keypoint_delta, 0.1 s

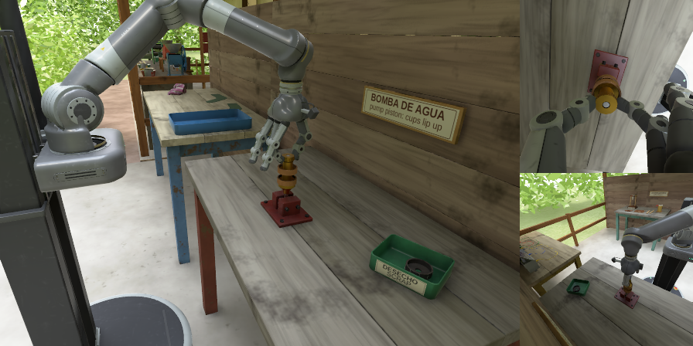R 84 321 873, 0 100 0, -85 0 -53, 28, tips 0 -27 175, 30 99 175, 0 24 177, -30 98 175. Camera 1334, 0 40 92, 100 -1 0

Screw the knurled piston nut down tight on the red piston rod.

R500500500492500478508500522t500514496i500500500m500480493r500500500
